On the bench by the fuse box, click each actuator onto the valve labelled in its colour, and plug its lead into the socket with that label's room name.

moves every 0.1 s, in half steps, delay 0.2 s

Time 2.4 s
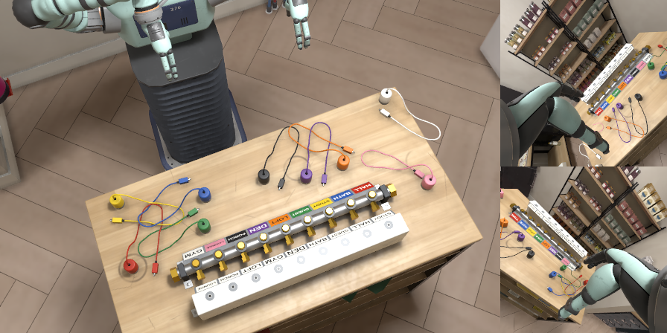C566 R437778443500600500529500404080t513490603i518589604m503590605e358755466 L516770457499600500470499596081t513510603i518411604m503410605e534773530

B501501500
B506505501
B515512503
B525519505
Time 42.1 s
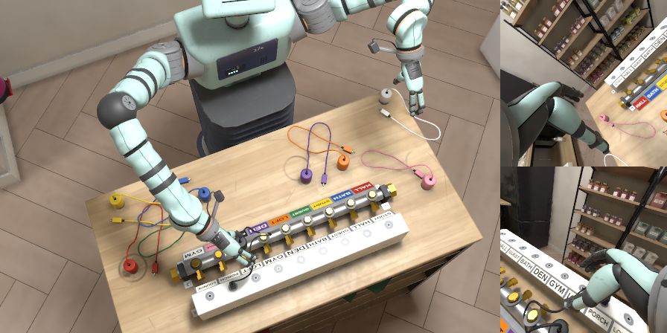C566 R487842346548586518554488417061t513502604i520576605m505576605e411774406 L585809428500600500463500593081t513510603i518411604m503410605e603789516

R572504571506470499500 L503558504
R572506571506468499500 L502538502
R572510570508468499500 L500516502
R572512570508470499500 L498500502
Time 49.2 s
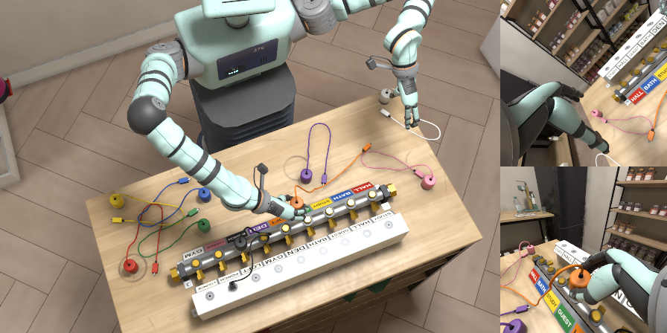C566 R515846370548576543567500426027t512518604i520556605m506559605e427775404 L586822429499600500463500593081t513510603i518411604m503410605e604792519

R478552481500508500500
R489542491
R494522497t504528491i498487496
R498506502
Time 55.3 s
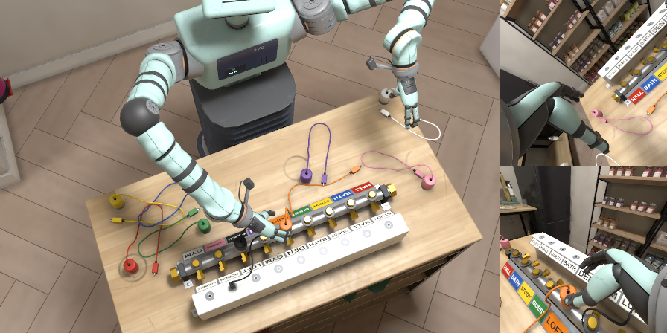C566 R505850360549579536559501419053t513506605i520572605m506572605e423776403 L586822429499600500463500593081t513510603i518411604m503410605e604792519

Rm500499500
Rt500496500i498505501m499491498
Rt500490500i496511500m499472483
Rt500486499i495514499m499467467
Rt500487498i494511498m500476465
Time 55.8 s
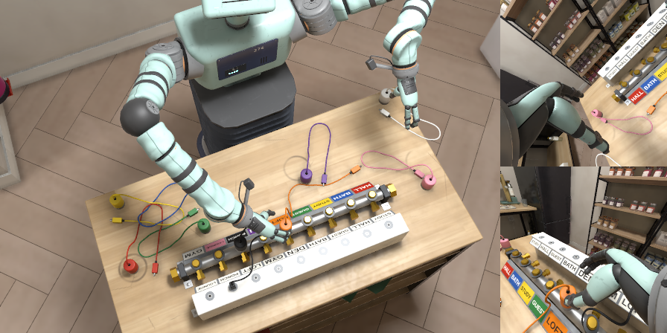C566 R505850360549579536559501419054t513502605i519578606m505560601e423776403 L586822429500600500463500593081t513510603i518411604m503410605e604792519

Ri498506498m500492477
Ri498502499m501498491
Rm501499495
Rm501499496
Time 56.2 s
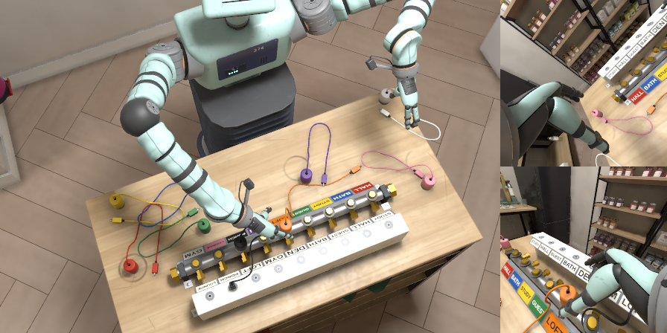C566 R505850360549579536559501419059t513490603i514588604m505537567e423776403 L586822429500600500463500593081t513510603i518411604m503410605e604792519

Rm500500497
hold
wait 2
R505472509t500511502i499494501
R514450518t500516502i499489501
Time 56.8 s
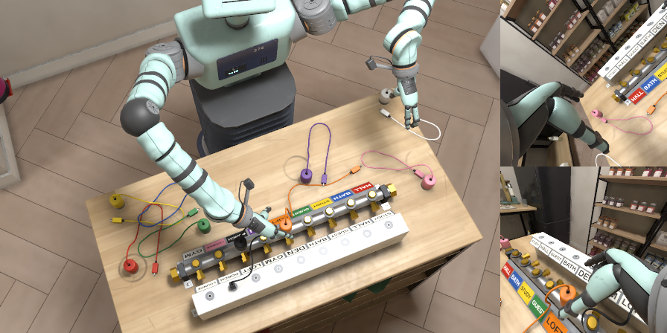C566 R505850360549579536559501419059t513490603i513587605m505536563e423776403 L586822429500600500463500593081t513510603i518411604m503410605e604792519

R525442529t500516501i500488500
R537442541500502502500t500511500
R552458555t500508499i500493499
R563476562498502500500t500505500i500496500
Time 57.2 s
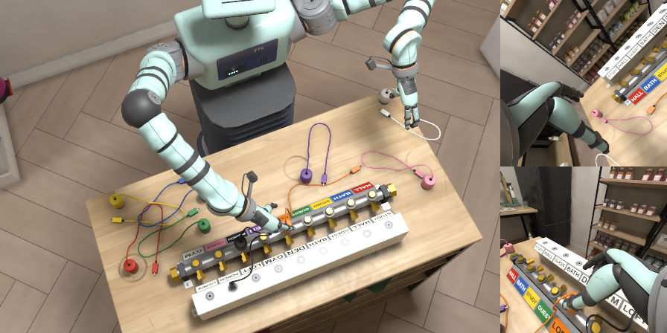C566 R509841364549580536559501419038t513505605i513574606m505536563e427767410 L586822429500600500463500593081t513510603i518411604m503410605e604792519

R566496565498502500500t500502500i500498500
R564510567t500508500i500492500m500500499
R562524566500502502500t500501500i500498500
R562532564t500507499i500492499
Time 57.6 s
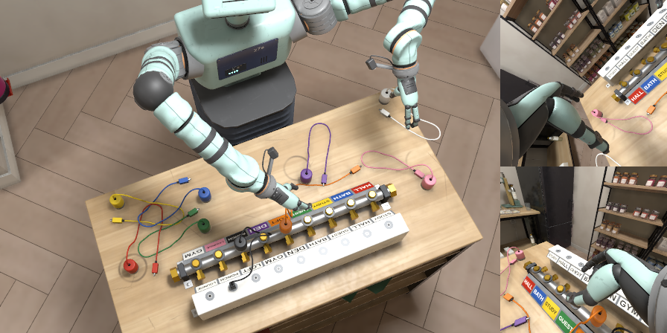C566 R521837376548580535558500418030t513511605i513570605m505536563e434764414 L587822429499600500463500593081t513510603i518411604m503410605e604792519

R560540564498502500500t500497500i500502500
R559546560m500500501
R557550558498502500500
R554556555
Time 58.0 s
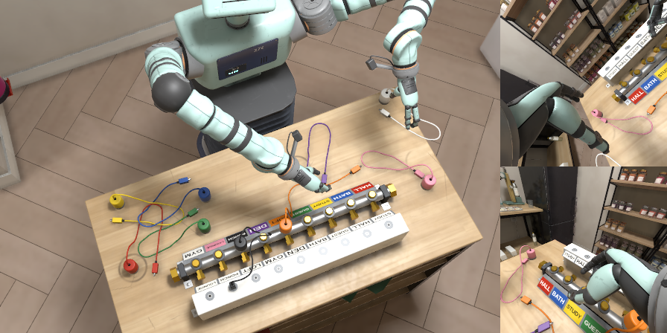C566 R537846392548581533556500417024t513514604i513565605m505536562e446770411 L587822429500600500463500593081t513510603i518411604m503410605e604792519

R552562553500502500500
R548564548500502500500
R543568544e559562495
R538568537498502500500e557564499
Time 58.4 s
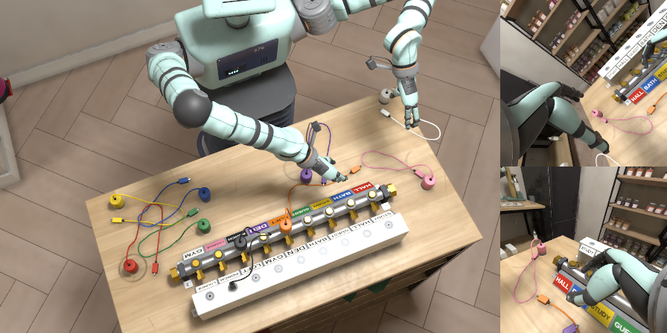C566 R550859403548582532555501417028t513511605i513568605m505537563e458782408 L587822429500600500463500593081t513510603i518411604m503410605e604792519

R529564530e541564495
R521558523e535558496
R512544516
R507528509
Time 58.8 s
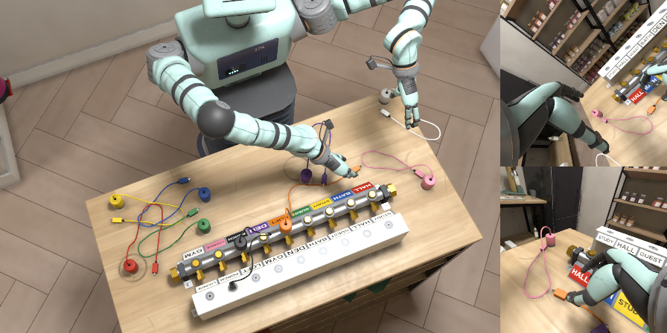C566 R558875410547582531554500416028t513511605i513568605m505537563e468795408 L587823429499600500463500593081t513510603i518411604m503410605e604792519

R501516506
R500506502
hold
R498498502
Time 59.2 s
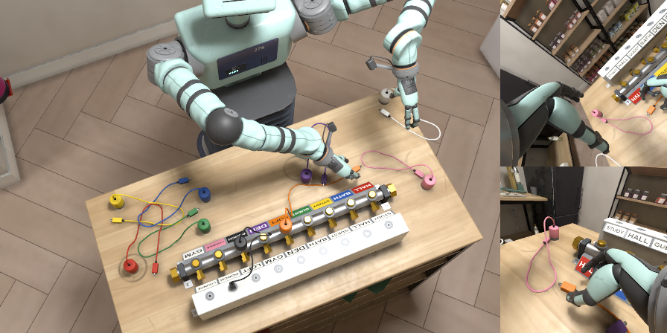C566 R560881412548582531554500416028t513511605i513568605m505537563e469799408 L587822429499600500463500593081t513510603i518411604m503410605e604792519

hold
hold
R500508504502498498500t500503500i500497500
R503520506502496496500t500506500i500495500
R507526509502496496500i500495500
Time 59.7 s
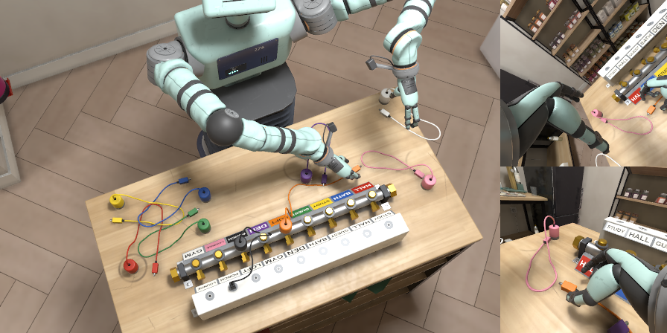C566 R560881412548582531555500416028t513511605i513568605m505537563e470800408 L587822429499600500463500593081t513510603i518411604m503410605e604792519

R509526509502496496500t500505500i500495500
R509520509t500504500i500495500e499542492
R505514507500498498500t500504500i500495500
R500506504t500504500i500495500
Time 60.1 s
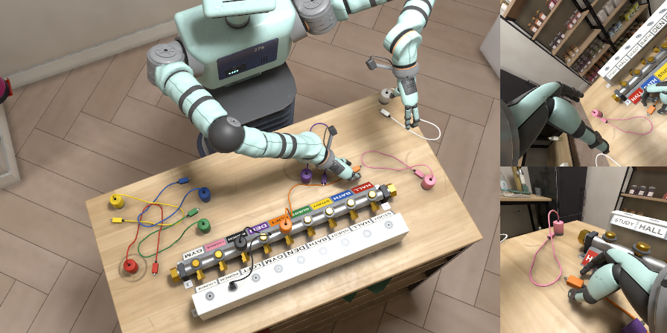C566 R563888414549580534557500418018t513518605i513561605m505537563e470809405 L587822429499600500463500593081t513510603i518411604m503410605e604792519

Rt500504500i500495500
Rt500505500i500494500
Rt499505500i500494500
Rt499505500i500494500
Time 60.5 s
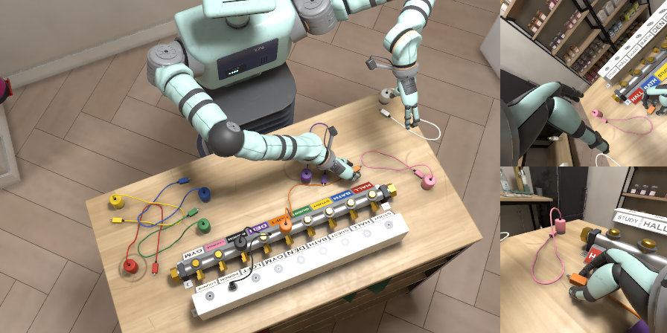C566 R563889415549580535558500418011t513522605i513555606m505537563e470811405 L586822429500600500463500593081t513510603i518411604m503410605e604792519

Rt499505500i500494500
Rt500506500i501494500
Rt500505498i501494498m500500499
Rt500513495i502487494m500500497
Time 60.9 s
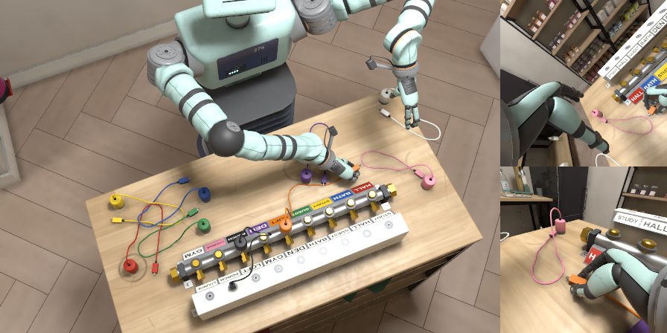C566 R563889415549580535558500418006t513525605i513551606m505537563e470811405 L587822429499600500463500593081t513510603i518411604m503410605e604792519

Rt501518493i503482492
Rt501512496i502489496m500500497
Rt500510497i501492497m500500497
hold
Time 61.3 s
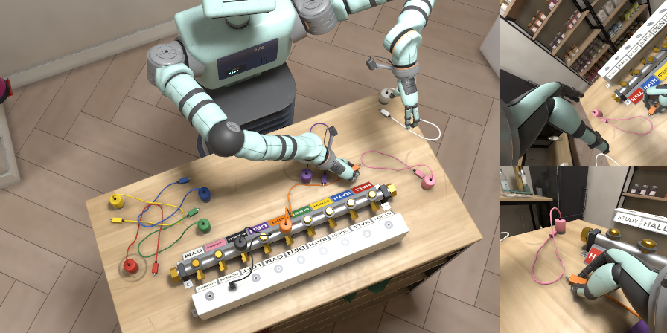C566 R563889415549580535558500418004t513526604i513549605m505537560e470811405 L587822429499600500463500593081t513510603i518411604m503410605e604792519

Rt500509497m500500497
hold
hold
R494482499m500500498
R490464499500500502500
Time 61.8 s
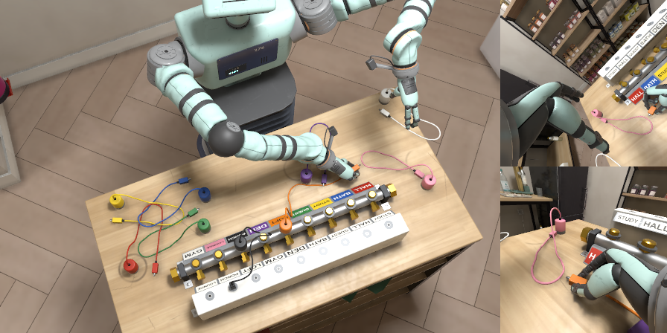C566 R563889415549580535558500418004t513526604i513550605m505537556e470811405 L587822429499600500463500593081t513510603i518411604m503410605e604792519

R481448494495500505500
R467436488491498511500m500500498
R452430482487498521500t501510498i502490497
R438430476482498528500t501512497i502488496m500501498
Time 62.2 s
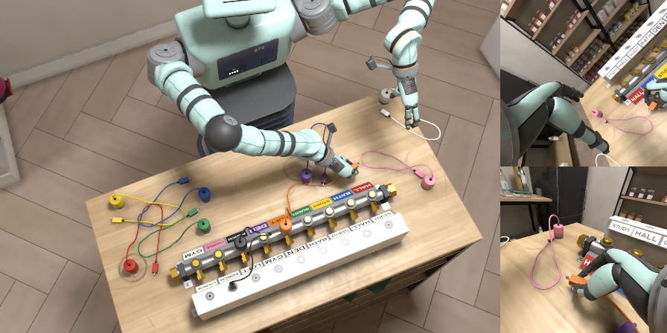C566 R559879413545583532558500419004t513526604i513549605m505537554e468799406 L587822429499600500463500593081t513510603i518411604m503410605e604792519

R427436471478498531500t502515496i503486495e499376574
R418446465476498533500t502516495i503484494e503390587
R412454459476498533500t502518493i503482492e500410583
R409460454476498533500t502520492i502480491e488434561
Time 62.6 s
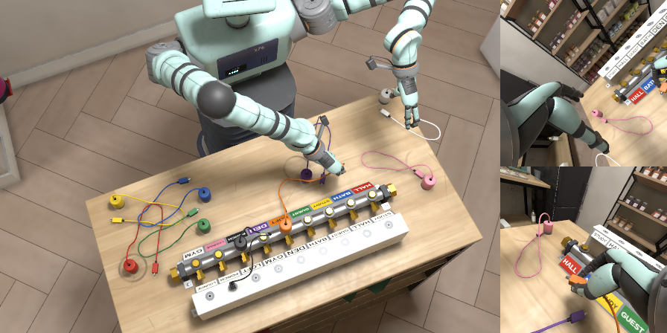C566 R544867406525595519559500419004t513527604i515549606m505538553e466773420 L587822429499600500463500593081t513510603i518411604m503410605e604792519

R409466452476498533500e476456533
R410470448475498535500t504519493e465472508
R414472443475498535500e459482489
R419472439475498535500e457492476
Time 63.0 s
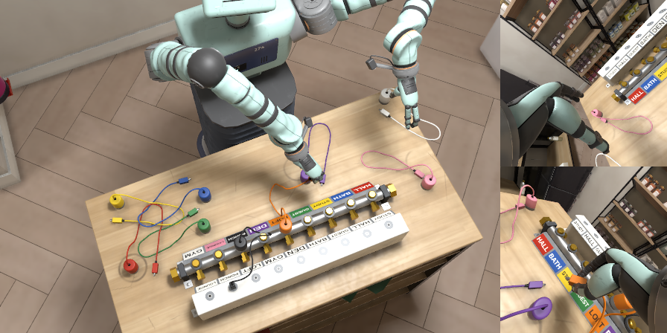C566 R527860396505600503560500420004t512527604i513549605m505538553e462763427 L587823429499600500463500593081t513510603i518411604m503410605e604792519

R426472434475500535500e459500473
R430472429473498535500e464508469
R437472422474498533500e470512468
R442472416474498533500e476518469
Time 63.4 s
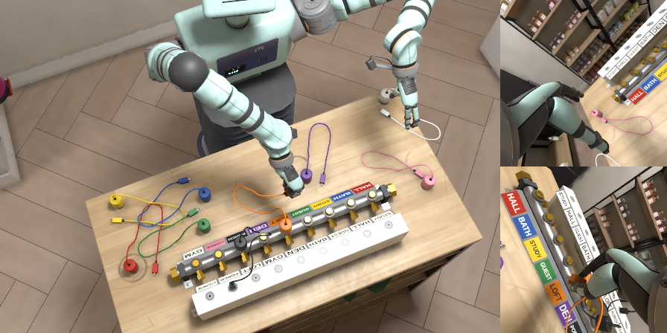C566 R508853380477596483562501421004t514527604i513549605m505538552e450761422 L586822429499600500463500593081t513510603i518411604m503410605e604793519

R448474413474498533500e482526466
R453478409474498533500t501521492i504480491e489532462
R457484406474498533500e495538461
R464492405474498531500e499548458
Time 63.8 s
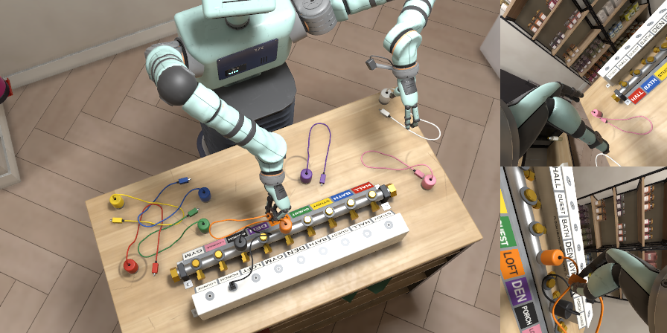C566 R496848360455583465563501422004t514527604i513549605m505538552e445766415 L587822429499600500463500593081t513510603i518411604m503410605e604792519

R470504405476498527500e509556459
R477516410481498522500e522554469
R486526422486498514500e524554473
R494528435491498507500
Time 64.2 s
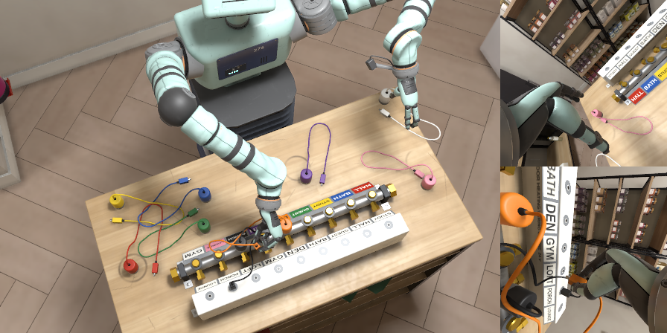C566 R489848339440565453563502422004t514527604i513549605m505538552e446776407 L586822429500600500463500593081t513510603i518411604m503410605e604793519

R498526455
R501520476
R500512488t500518494i503483493
R499504494t500512496i502488496
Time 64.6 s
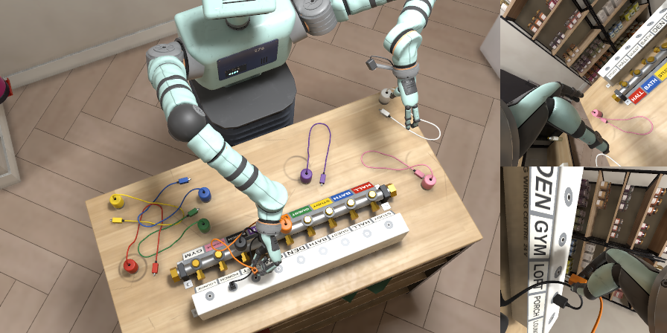C566 R489854328439562451563501423004t514527604i513549605m505538552e449785403 L587822429500600500463500593081t513510603i518411604m503410605e604793519

Rt500510497i502490497
hold
R498498502t500509497
hold
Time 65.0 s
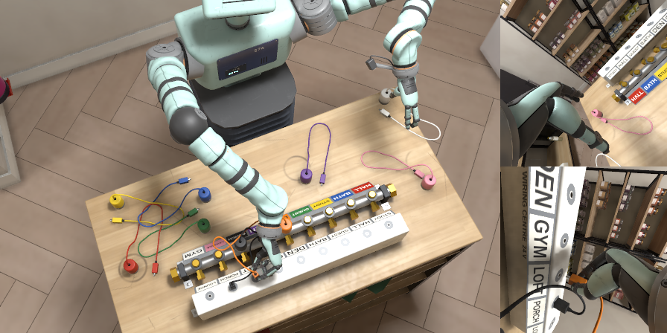C566 R489855327439562450564501423004t514527604i514550606m505538552e450786402 L587822429499600500463500593081t513510603i518411604m503410605e604793519

hold
R496504501496500503500
R496510501491500507500
R498512504491500507500
